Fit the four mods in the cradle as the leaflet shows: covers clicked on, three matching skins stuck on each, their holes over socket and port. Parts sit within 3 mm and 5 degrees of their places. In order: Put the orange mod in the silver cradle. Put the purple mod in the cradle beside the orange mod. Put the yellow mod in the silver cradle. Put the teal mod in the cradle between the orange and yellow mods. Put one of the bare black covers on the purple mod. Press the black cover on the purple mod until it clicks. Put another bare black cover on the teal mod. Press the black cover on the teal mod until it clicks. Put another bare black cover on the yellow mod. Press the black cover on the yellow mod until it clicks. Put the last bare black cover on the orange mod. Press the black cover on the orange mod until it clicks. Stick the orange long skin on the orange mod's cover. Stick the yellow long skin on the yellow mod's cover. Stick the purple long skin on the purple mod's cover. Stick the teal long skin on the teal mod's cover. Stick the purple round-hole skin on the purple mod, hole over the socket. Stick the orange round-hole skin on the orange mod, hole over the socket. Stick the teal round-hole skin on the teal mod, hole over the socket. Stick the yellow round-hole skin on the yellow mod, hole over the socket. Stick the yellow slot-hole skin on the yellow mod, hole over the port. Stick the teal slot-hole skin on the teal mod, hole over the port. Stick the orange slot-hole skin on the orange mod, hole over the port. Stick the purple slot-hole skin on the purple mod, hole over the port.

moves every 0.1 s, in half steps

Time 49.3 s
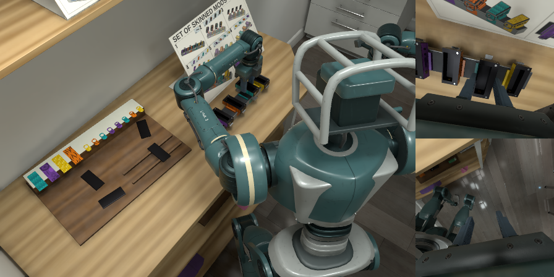C553 R617720459500600500576500565050e686671430 L525752501499600500562501579037e476701445

L500508500496500497500
L500516500495498493500
L500520500495498493500
L498518502497500495500
L500516500
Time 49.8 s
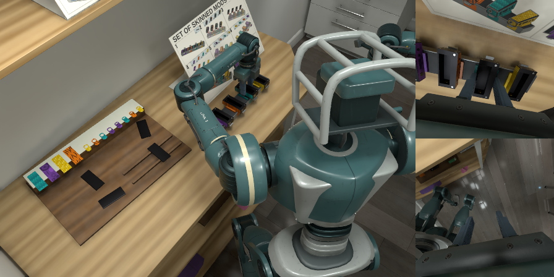C553 R617720459500600500576500565050e686671430 L525756501503600497561501579037e476703445

L500512500
L498508502
L495504503
L498502502502500502500
L498502502504500503500
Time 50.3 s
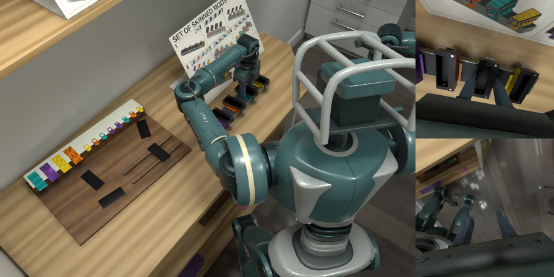C553 R617720459500600500576500565050e686671430 L525758501502600497562501579037e476704444

L498502502504500503500
L500502500503500505500
L500502500503500505500
hold
L498500500502500502500
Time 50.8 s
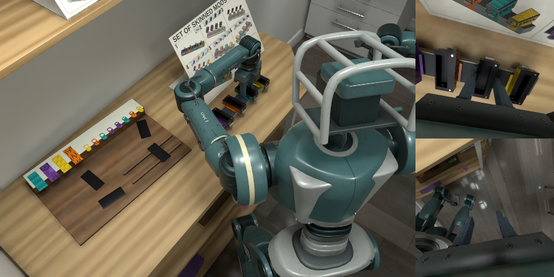C553 R617720459500600500576500566050e686671430 L525758501500600500562500579037e476704444

hold
hold
L500502502500500500513
hold
hold
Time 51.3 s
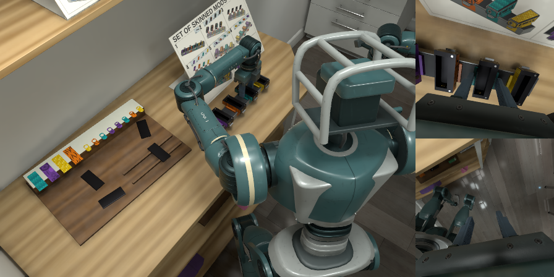C553 R617720459500600500576500566050e686671430 L525758501499600500562501579050e476704444

hold
L500496498
L500476498
L496452497
L478438487
